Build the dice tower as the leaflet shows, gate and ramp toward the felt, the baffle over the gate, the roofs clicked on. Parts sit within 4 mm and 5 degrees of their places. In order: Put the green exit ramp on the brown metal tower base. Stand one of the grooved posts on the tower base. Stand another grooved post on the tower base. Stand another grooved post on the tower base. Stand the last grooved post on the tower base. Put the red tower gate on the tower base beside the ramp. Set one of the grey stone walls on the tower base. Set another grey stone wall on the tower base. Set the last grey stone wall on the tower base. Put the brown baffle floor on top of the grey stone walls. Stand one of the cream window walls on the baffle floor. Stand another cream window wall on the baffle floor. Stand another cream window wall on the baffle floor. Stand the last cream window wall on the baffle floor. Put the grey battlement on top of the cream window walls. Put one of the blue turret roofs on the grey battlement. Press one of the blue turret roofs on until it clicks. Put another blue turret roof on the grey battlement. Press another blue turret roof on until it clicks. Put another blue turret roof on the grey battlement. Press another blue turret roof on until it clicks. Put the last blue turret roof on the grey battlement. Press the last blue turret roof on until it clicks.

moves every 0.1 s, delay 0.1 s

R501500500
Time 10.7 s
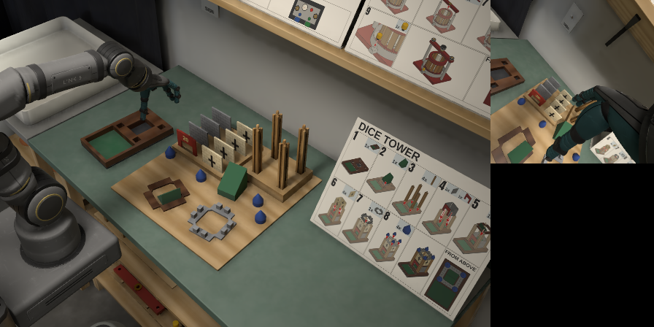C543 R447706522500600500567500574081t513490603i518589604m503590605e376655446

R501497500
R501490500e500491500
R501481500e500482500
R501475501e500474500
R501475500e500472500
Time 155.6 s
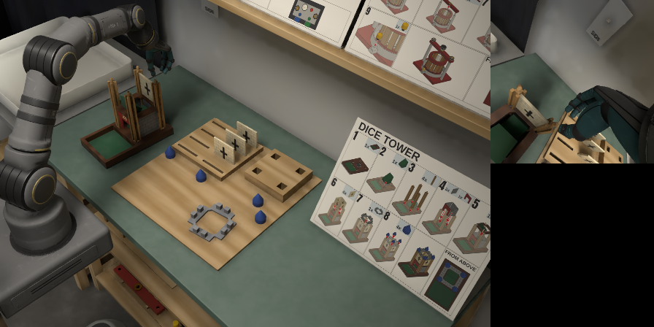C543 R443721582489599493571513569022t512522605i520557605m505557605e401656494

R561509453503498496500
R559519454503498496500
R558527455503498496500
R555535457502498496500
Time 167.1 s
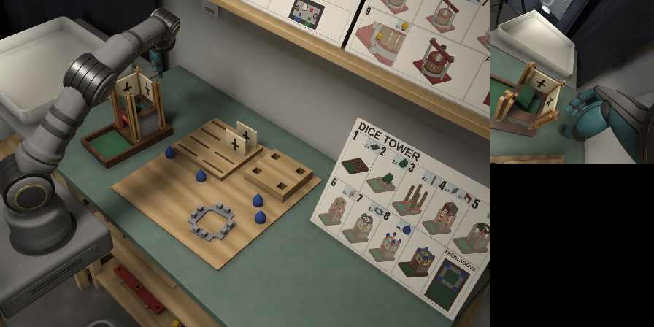C543 R448721578501600495484505599023t513521604i520557605m505557605e421662485

R568520470501539500500
R567526471502539500500
R565532472502539499500
R564538472502538498500
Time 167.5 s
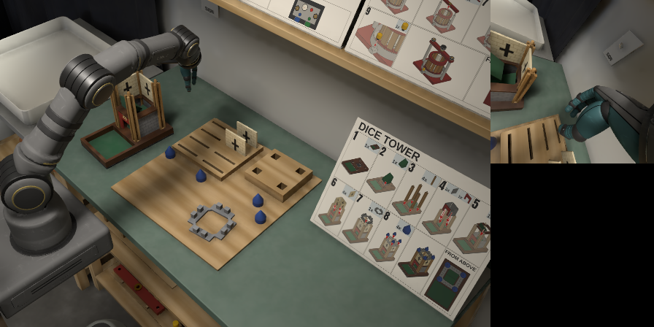C543 R467727570498600497522503598023t513521604i520557605m505557605e421661482

R560543473501535498500
R554545476501530498500
R544542481501524498500
R533538485501518499500
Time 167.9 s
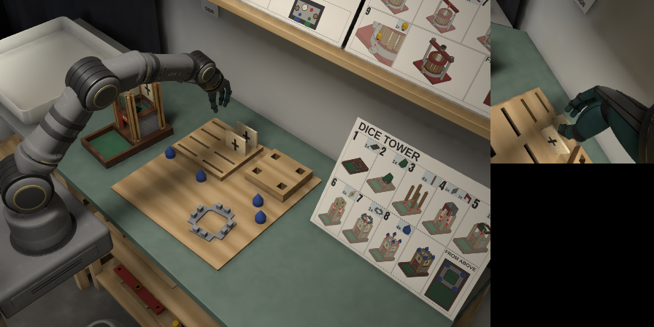C543 R486740561499600499557502582023t513521604i520557605m505557605e424665486

R520531491500512499500
R511524495
R504515499
hold
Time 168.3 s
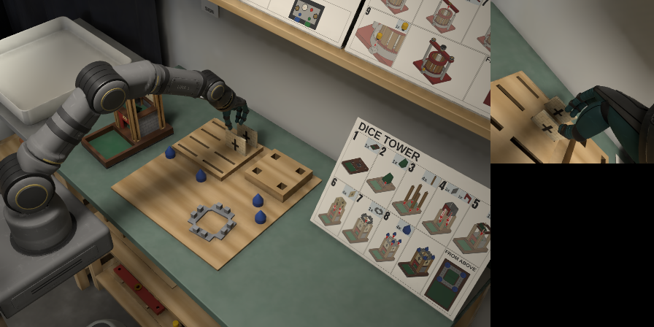C543 R493750558499600499567501574023t513521604i520557605m505557605e426669489

hold
hold
hold
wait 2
R500509499501500500500t500505500i500496500m500496500
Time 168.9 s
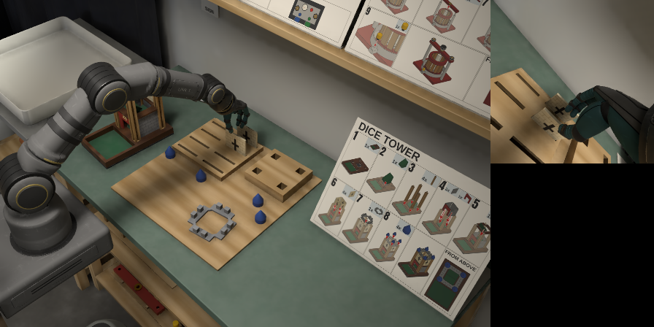C543 R493751558500600499567501574023t513521604i520557605m505557605e426669489

R500519499
R500525499t500501500i500499500m500499500
R500523500t500504499i500497499m500498499
R500515500500500499500t500501500i500499500m500499500
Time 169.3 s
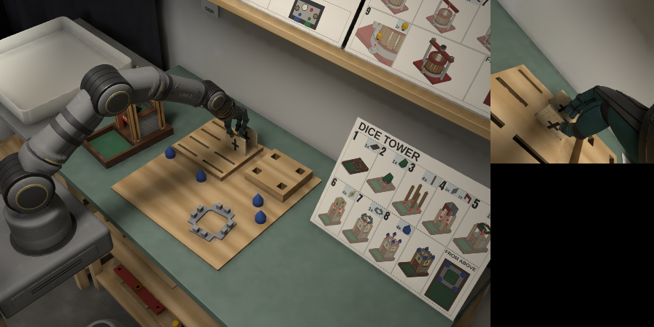C543 R493759558500600500567500574015t513526604i520553605m505553605e428672490

Rt500502500i500498500
Rt500505499i499497499m500497499
Rt500507498i499496499m500496499
Rt500499500i500501500m500500501
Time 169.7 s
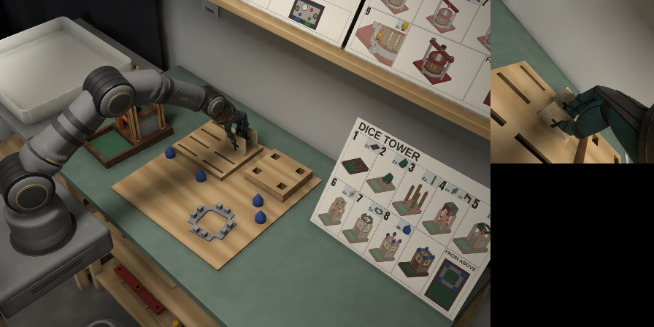C543 R493760558500600500567500574006t513531603i519549604m505550604e428673490

Rm500502501
Rt500501501i499497500m499497500
Rt500503500i498496498m499496498
Ri499495499m499496498
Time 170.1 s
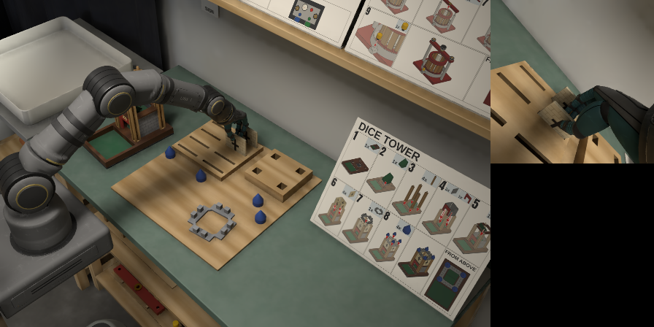C543 R493760558500600500567500574006t513530604i519548604m505549605e428673490

Rt500505499i499495498m499496498
Rm499496497
Ri499496498
Ri499496498m500496497
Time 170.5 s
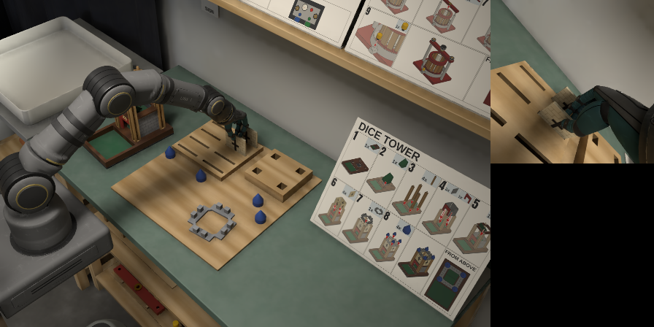C543 R493760558500600500567500574003t513531604i518546603m503546602e428673490

Ri500496498m500496497
hold
Ri500497499m500496498
Rm501496497
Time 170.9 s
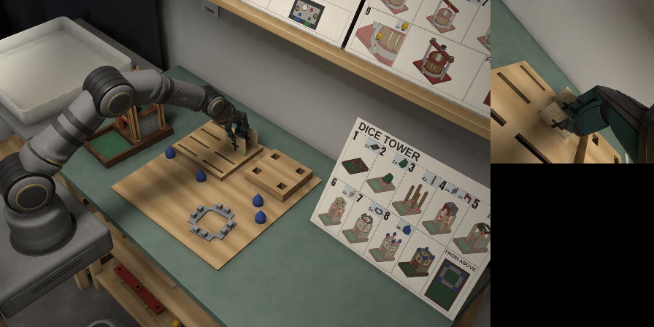C543 R492760558500600500567500574002t513530604i518545603m503545601e428673490

hold
hold
R500495500
R500489500
R500480500
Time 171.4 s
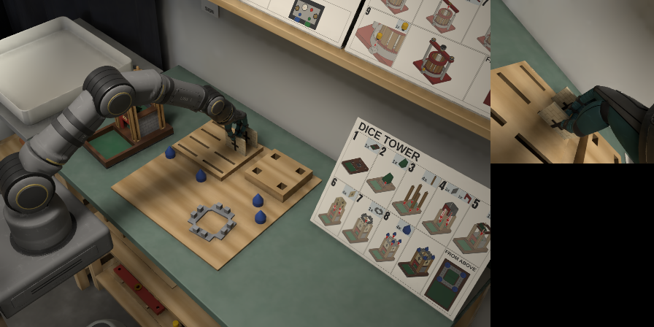C543 R492759558500600500567500574002t513530604i518545603m504544600e428672490

R500471500500499500500
R496460501500494501500
R489449503500486501500
R479439505499477501500
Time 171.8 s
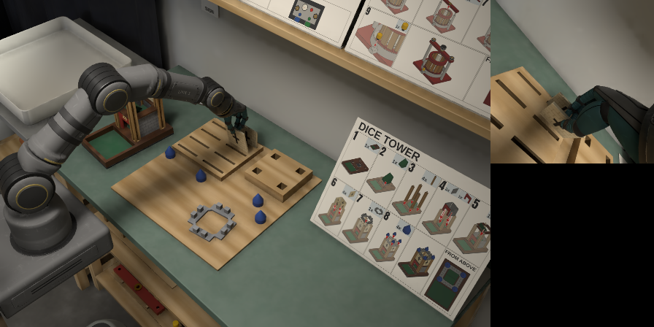C543 R492750559500600500565500576002t513530604i518545603m504544600e426668487

R469433508499469501500
R461433511499464502500
R455436513499461502500
R451442514498460502500
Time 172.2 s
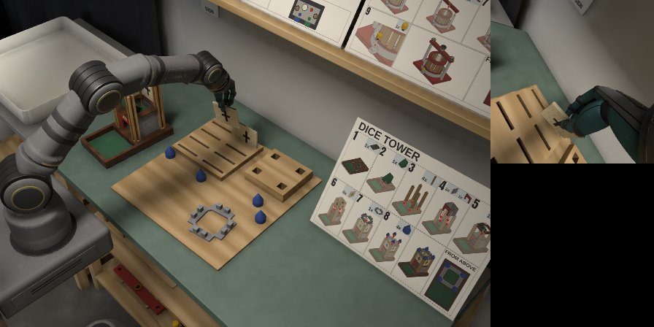C543 R482729561499600498538502593002t513530604i518545603m504544600e425663480

R449448515498459502500
R445454515498459502500
R442460516498459502500
R437466518498459501500
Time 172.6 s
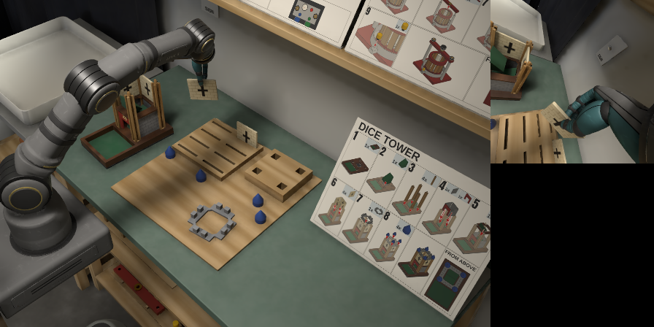C543 R466713566499600496494504600002t513530604i518545603m504544599e424662480

R433473519497460501500
R429484520497461501500
R428494520497464501500
R436504518498470500500
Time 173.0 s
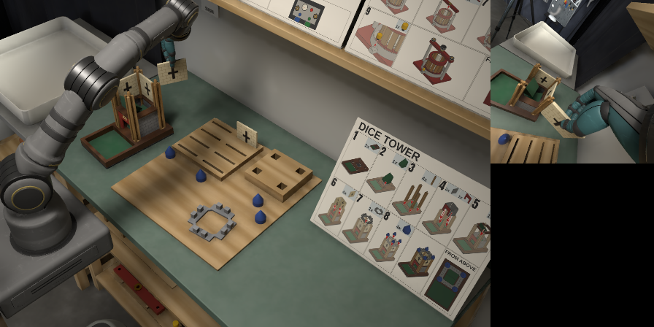C543 R444705572501600493452507587002t513530604i518545603m504544599e422663486

R447510515499478500500e496506514
R465515509499486500500
R479515505500492501500
R491511502500496501500
